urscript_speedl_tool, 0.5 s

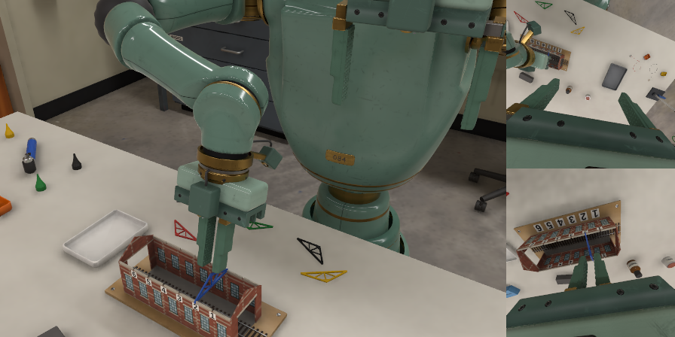R -54 439 489, -14 97 -22, 84 -1 -54, 14. L 140 185 424, 0 100 0, 89 0 -46, 110. Camera 550, 0 52 85, 100 0 0

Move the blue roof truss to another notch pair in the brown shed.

speedl(in_tool([0.005, -0.001, 0.045, 0.00, 0.00, 0.00]), a=5) # right
rq_move(223) # right
speedl(in_tool([0.000, 0.000, 0.000, 0.00, 0.00, 0.00]), a=5) # left
rq_move(0) # left
